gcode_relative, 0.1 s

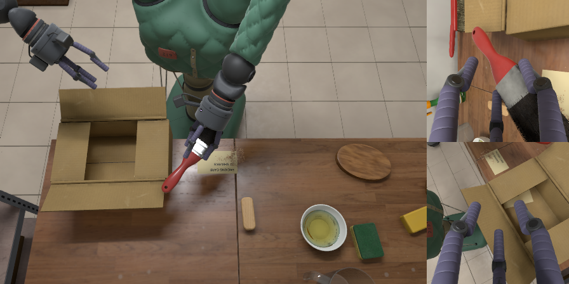R 468 -97 304, 7 72 -69, 92 21 32, 50. L 547 182 199, 70 -25 -67, -62 -68 -39, 59. Camera 830 317 1019, -36 -11 -93, -30 96 1

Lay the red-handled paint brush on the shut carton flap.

T2 G91 G1 X-1.6 Y-23.9 Z-2.3 A-0.6 B-1.5 C-3.4 S49.6
